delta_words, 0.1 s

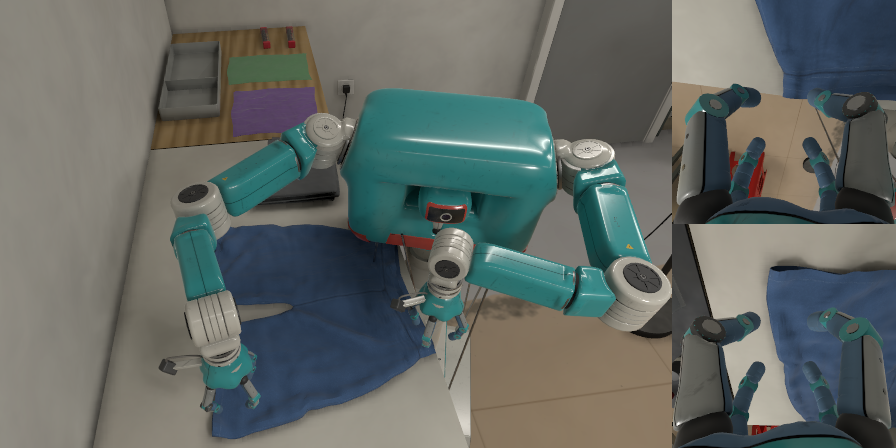R -179 818 434, 0 100 0, 56 0 83, 60, tips 0 -37 123, 36 0 123, 0 37 123, -37 0 123. L 195 837 580, 0 100 0, -88 0 47, 59, tips 0 36 123, 36 0 123, 0 -36 123, -36 0 123. Base. Camera 946, 0 69 72, 100 0 0

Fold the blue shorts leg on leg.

R left 16 down 24 near 9 tipaway 0 close 1t500500500i501500500m500500500r500500500 L left 11 down 20 away 5 tipaway 0 close 1t500499500i500500500m500499500r500500500 B500500500
